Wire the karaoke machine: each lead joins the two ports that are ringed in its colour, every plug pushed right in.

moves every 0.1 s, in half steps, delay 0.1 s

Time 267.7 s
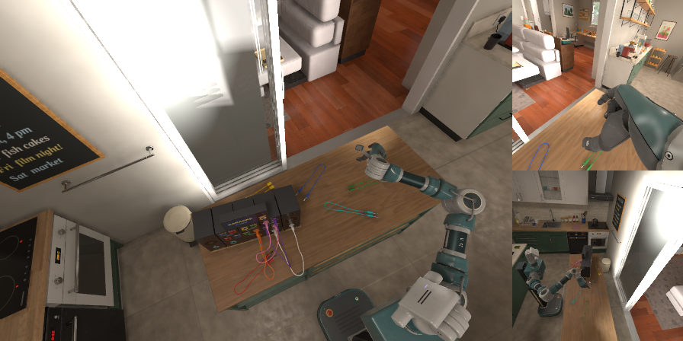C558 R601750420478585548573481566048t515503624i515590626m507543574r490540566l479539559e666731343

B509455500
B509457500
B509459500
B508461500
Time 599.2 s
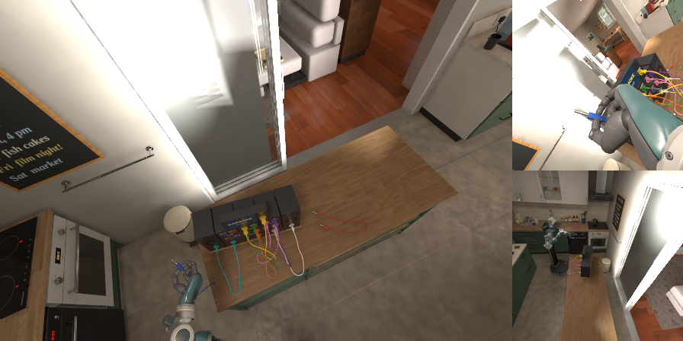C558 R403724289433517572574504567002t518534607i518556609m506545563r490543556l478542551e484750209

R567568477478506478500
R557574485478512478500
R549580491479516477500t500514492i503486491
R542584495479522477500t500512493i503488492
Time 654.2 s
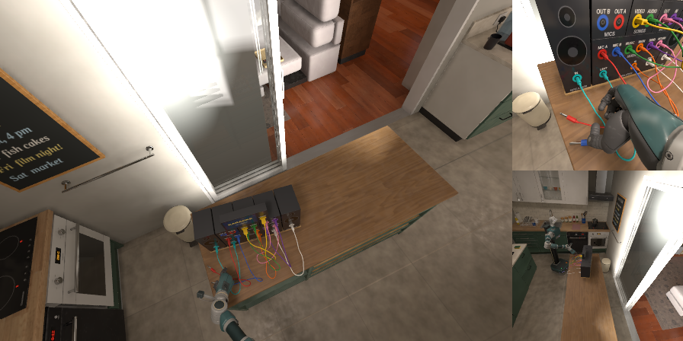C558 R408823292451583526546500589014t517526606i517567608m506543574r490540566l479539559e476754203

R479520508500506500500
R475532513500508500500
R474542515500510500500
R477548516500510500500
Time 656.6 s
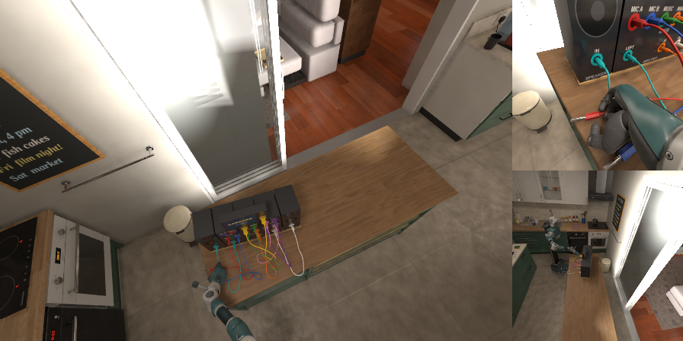C558 R392846303451583528549500587014t517526606i517567608m506543574r490540566l479539559e460769221

hold
hold
R499500498
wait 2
R497502499
R497504499
R497508499
R499508498
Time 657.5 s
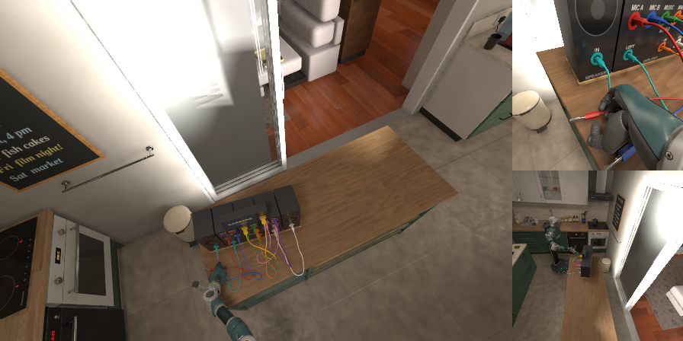C558 R392846304451583528549500587014t517526606i517567608m506543574r490540566l479539559e460769221

R498508496
R499498498m500501501
R499498498
hold
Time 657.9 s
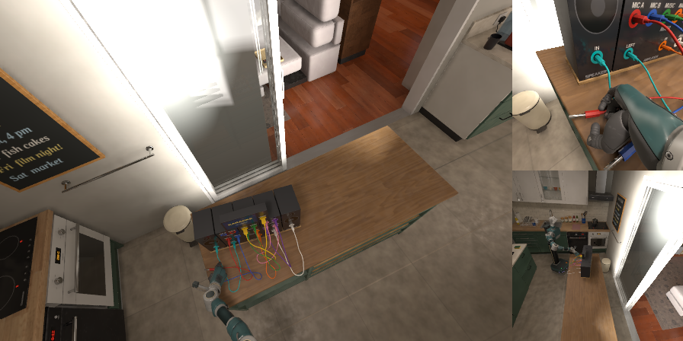C558 R392847303451583528549500587014t517526606i517567608m506543574r490540566l479539559e460770221

Ri500501501
hold
Rm499500500
Rt500502500i500497500
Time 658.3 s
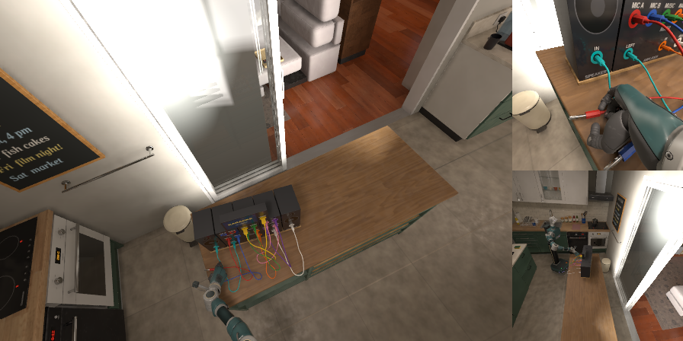C558 R393847304451583528549500587015t517526606i517568608m506544575r490540566l479539559e460770221

Rt501505500i501494499
hold
Ri500494499m501500500
Ri500495500
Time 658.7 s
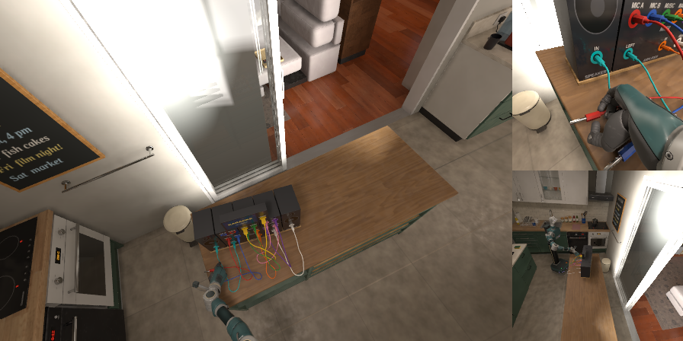C558 R393847304451583528550500587009t518530606i518564608m506544574r490540566l479539559e460770221

Rt500501500i499500500
R498502496t500502500i500501500
R498504496t500501499i501496498m500500499
R499506498t500503498i501493497m500500497r500500497l500501498
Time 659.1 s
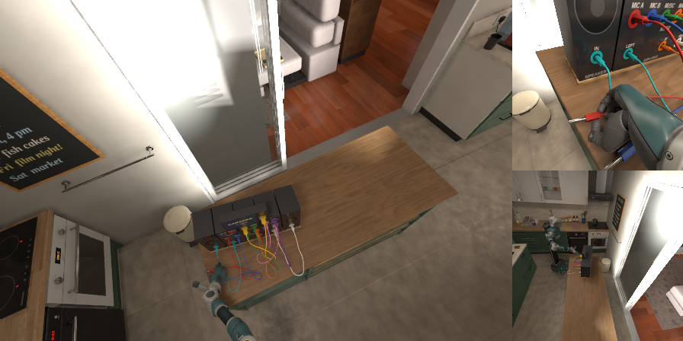C558 R393847303451583528549500587006t518532607i518563608m507544574r490540566l479539559e460770221

R497508499t500504498i501492497l501500497
Rt501506497i501493497m500500497r500500497l501501497
Rt501507497i501493497m500500497r500500497l501501497
Rt501508497i501493497m500500497r500500497
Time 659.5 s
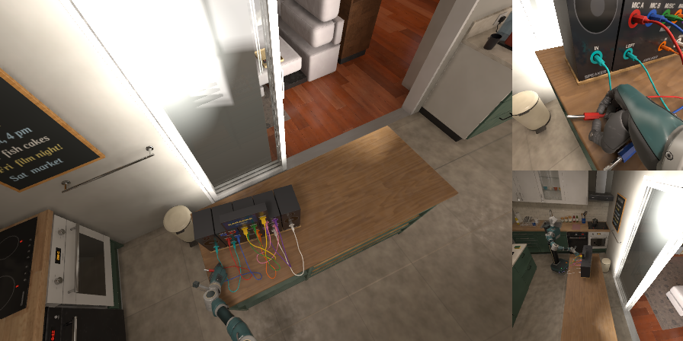C558 R393847304452583528549499587002t517533605i519557606m507543571r490540563l479539557e460770221

Rt501508497i501492497m500500497r500500497l500500498
Rm500500497r500500497l500500498
Rm500500497l500500498
R497506495500500500500t501508496i502491496m500500497r500501497l500501498
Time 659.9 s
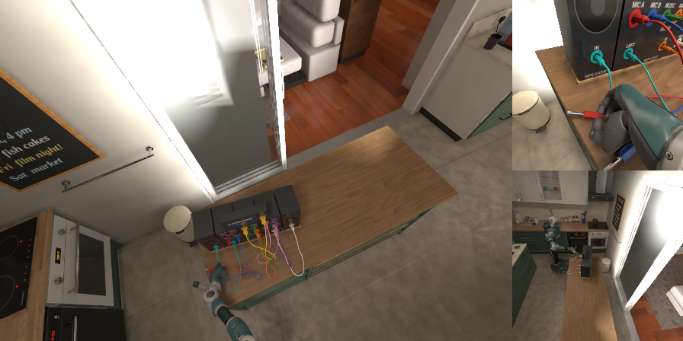C558 R393847304452583528549500587000t518535605i519556607m507544567r490540559l479540554e460770221

hold
R496506497m500501498l500501499
Rr499501499l500501499
hold
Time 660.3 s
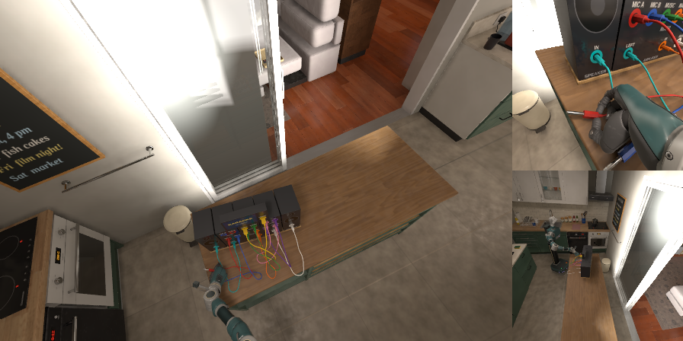C558 R393848304452583528549500587000t518535605i520556607m507544564r490541557l479541552e460770221

hold
R496498497t500508497r500502499
R496492497t501512494i501487493
R498480496t501513493r500501500
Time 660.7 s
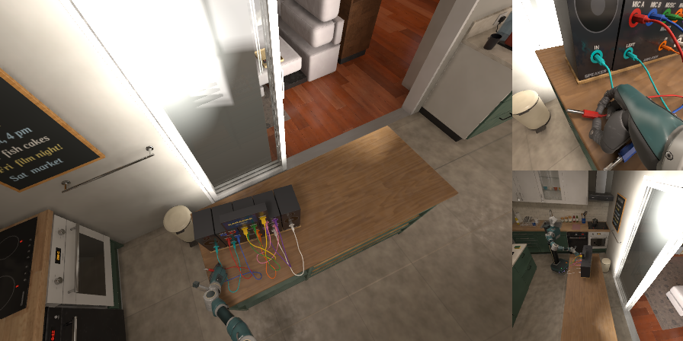C558 R393847304452583528549500587000t518535605i520556607m507545563r490542556l478542551e460770221

R498464496t502509496i501492496m500501499
R500444496502504499500t501505499i499496498
R501428493502508499500
R506410490501514497500i497495498
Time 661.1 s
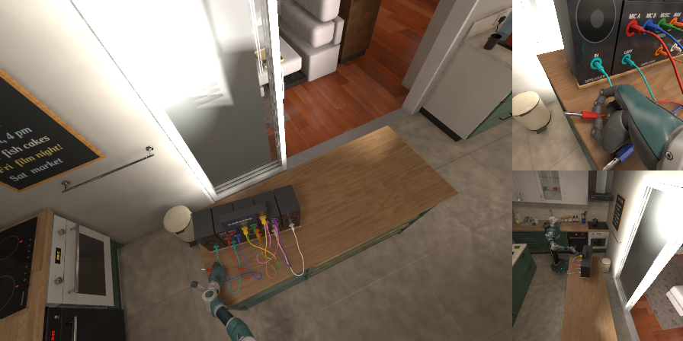C558 R393841303452583528550499587000t516538605i523553607m507545562r490543556l478542551e461767220

R509400487501516497500e512440487
R512396489503520496500t502507497i501493497e506438490
R521402494503522496500t502509496i502491495
R536408500502528495500t502510495i502490494
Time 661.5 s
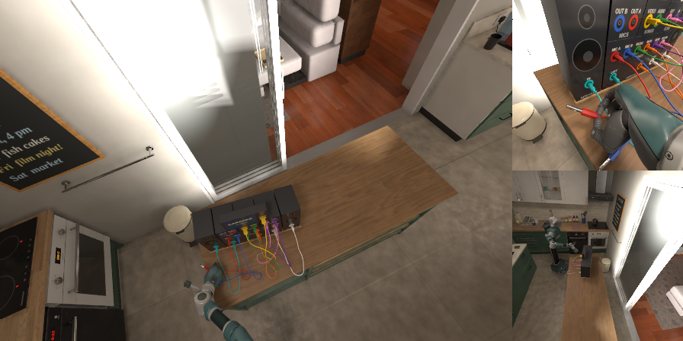C558 R395822301457583535560497580000t516537606i519553608m507545562r490543556l478542551e464756218

R549418504502532495500t502509496i501491495
R555422508504536494500t502507497i500493496r500500499
R556426510504538494500i499494497
R557434511503538492500t502508497i499492496
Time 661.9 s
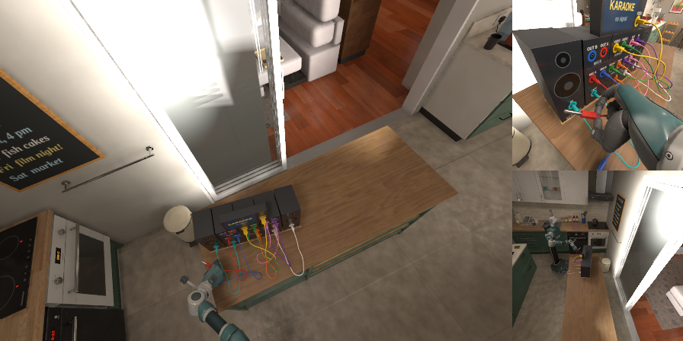C558 R405805303469584545575493565000t516537606i522553608m507545562r490543556l478542551e465747215

R557448516504536491500t502510495i500491494
R559470524504536491500t502511494i501489493e483484511
R561488528504538494500t503510495i499490494e478492518
R561498532504538494500t502506497i497494496
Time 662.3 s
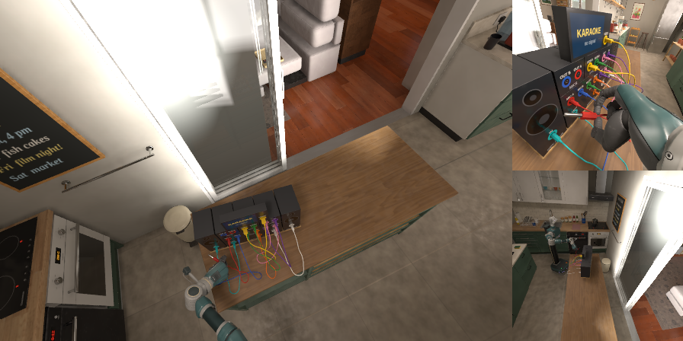C558 R419794307486584553589487544000t516538605i523553608m507545562r490543555l478542551e463742216

R559502533505536493500i500493496
R556502535504534491500
R548502534504530494500t502507497
R530500537502522495500
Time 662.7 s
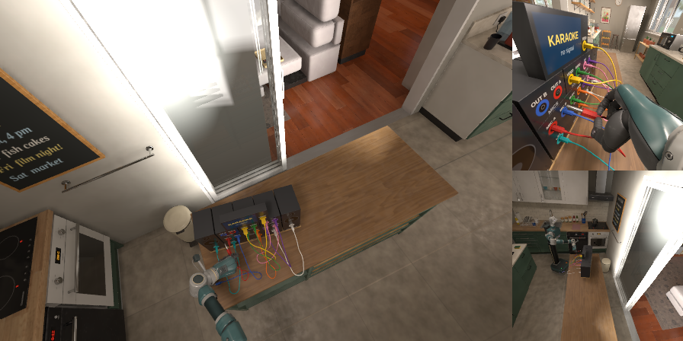C558 R432794314504583556597482519000t516537606i519553608m507545562r490543555l478542551e458743220

R512500537503514496500
R498498532
R495498521
R496498509500500500500
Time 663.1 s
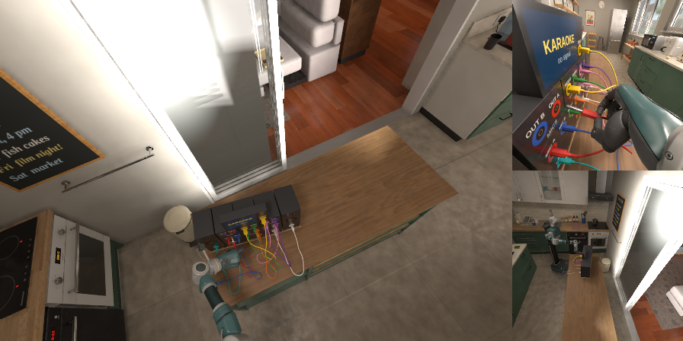C558 R436795322512582556598480508000t516537606i519553608m507545562r490543555l478542551e451745226

hold
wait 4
R496498497
hold
hold
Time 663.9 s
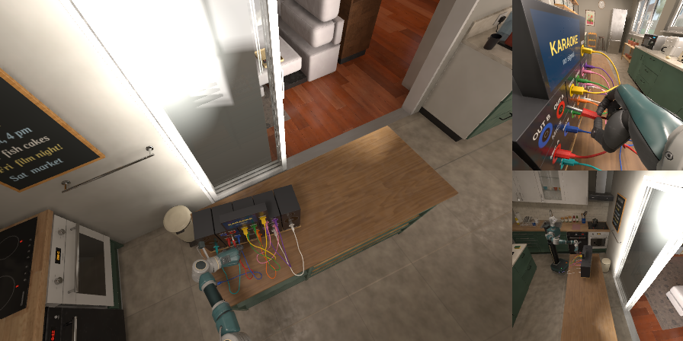C558 R436795324512582556598480508000t516537606i519553608m507545562r490543555l478542551e450745226

R496498500493502499500
R496500500485506501500
R496502500480508501500
R496504502479508504500
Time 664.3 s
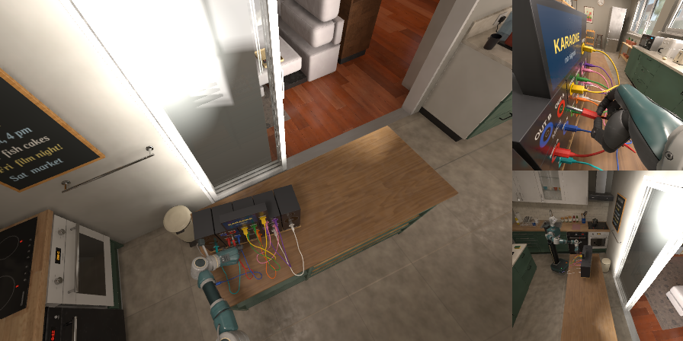C558 R436795324513585550598481506000t516537606i519553608m507545562r490543555l478542551e448745228

R496502502481506503500
R497502499483506502500
R496500497488504499500
hold
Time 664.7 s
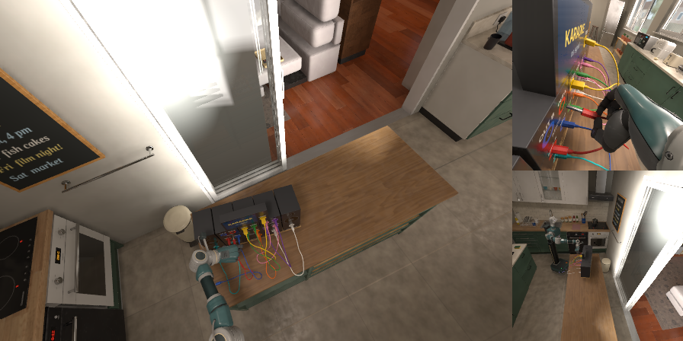C558 R436796324514591538598483504000t516537606i519553608m507545562r490543555l478542551e443745230

hold
R499498498500500500500
R499498498
hold
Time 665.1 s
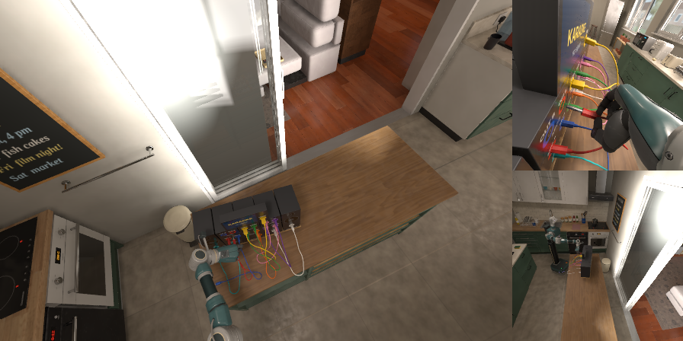C558 R436796324514592537598483504000t516537606i519553608m507545562r490543555l478542551e441746231

R498498501496500500500
R500496504491502500500
R499496507
R496498506496500500500
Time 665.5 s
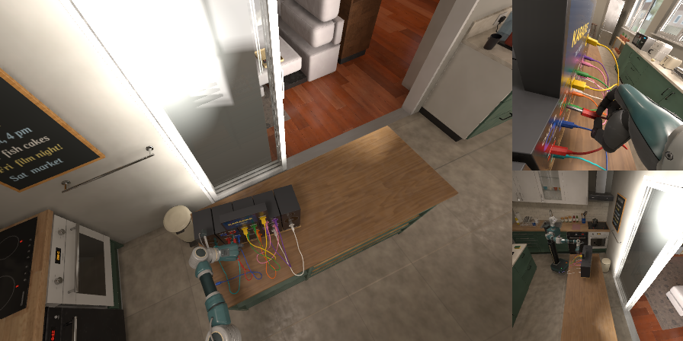C558 R436796325514593533599483504000t516537606i519553608m507545562r490543555l478542551e440746232

R496498506497500499500
R496496506
hold
hold
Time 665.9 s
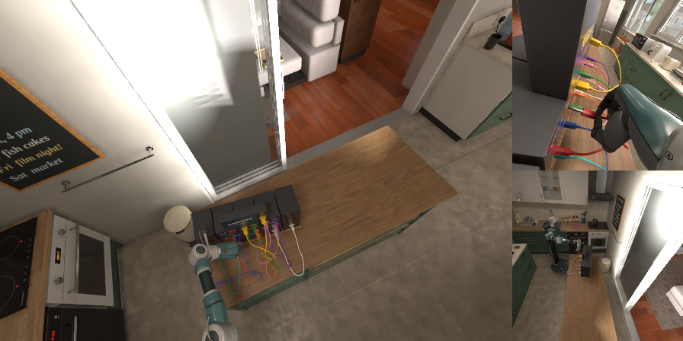C558 R436796327515594532598483504000t516537606i519553608m507545562r490543555l478542551e436746233

hold
hold
hold
R496496497
R497494499504500500500
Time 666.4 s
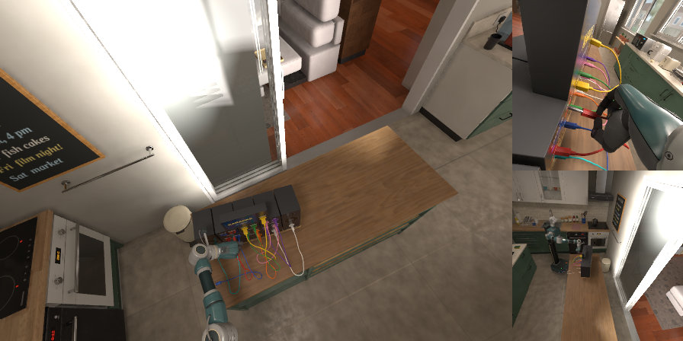C558 R436796327515594532598483504000t516537606i519553608m507545562r490543555l478542551e436746233

R496492500507502501500
R497494499508502503500
R495494498508502503500
R495492498507500501500
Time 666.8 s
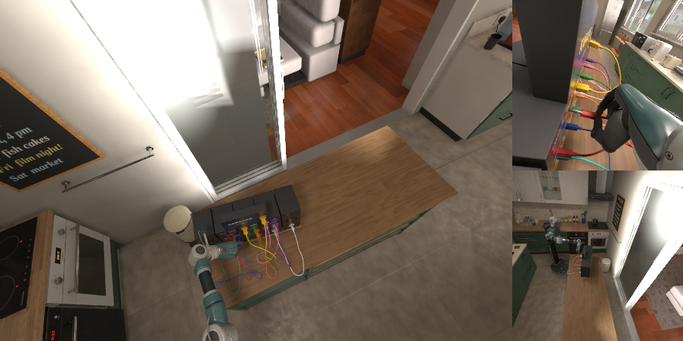C558 R435795327514593535599484503000t516537606i519553608m507545562r490543555l478542551e437746233

R496492500508500503500
R496494502510500502500
R496496504511500504500
R496496506513500503500
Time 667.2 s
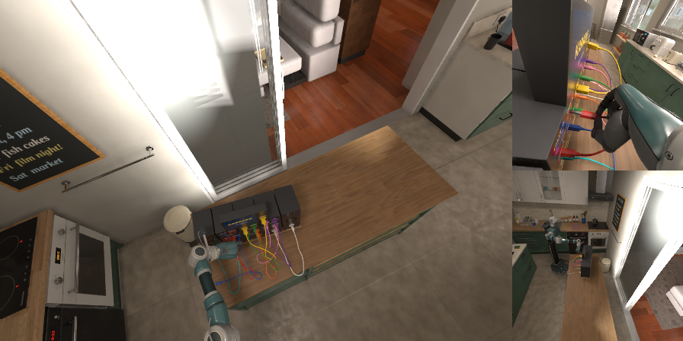C558 R435794328513591540599485502000t516537606i519553608m507545562r490543555l478542551e439746232

R496496506513500503500i502492495
R495498507510500502500t504509496i502491494
R497498499500500500500t504511495i502489493
R494500496i501488492
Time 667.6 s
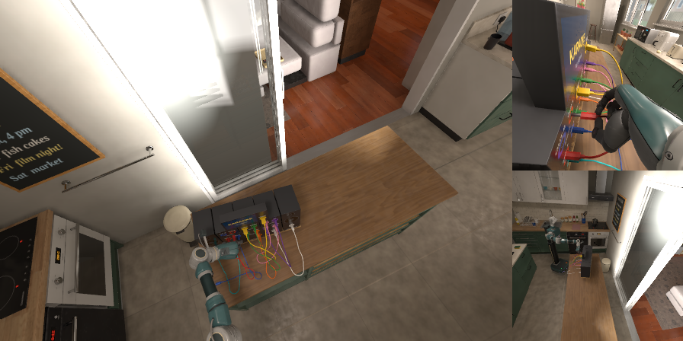C558 R435793329511587547599487500000t515538605i521554609m507545562r490543555l478542551e440746232

hold
Rt504511494
hold
hold
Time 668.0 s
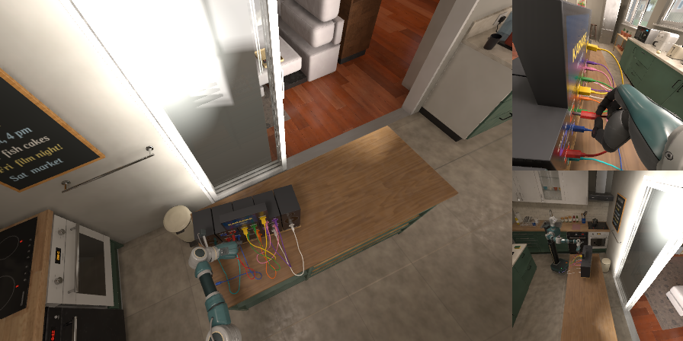C558 R434793329511588546599487501000t515538605i519553609m507545562r490543555l478542551e440746232

Rt504510495
Rt503506498i502493496
R497498499t503505498i501494496
R496498504
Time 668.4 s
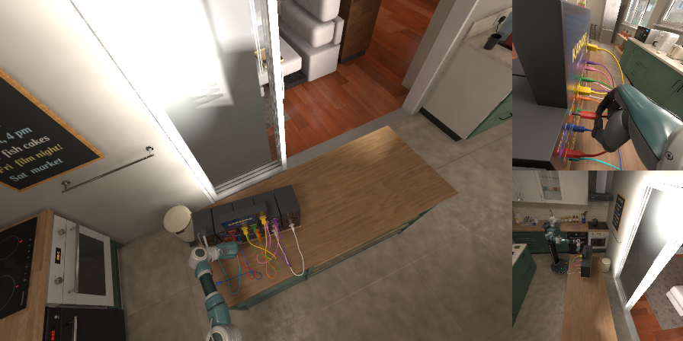C558 R435793329511588546599487501000t515538605i519553609m507545562r490543555l478542551e440746232

R495498507t503505498
R493498508
R495498507t503507497i501492495
R495498507i502491495
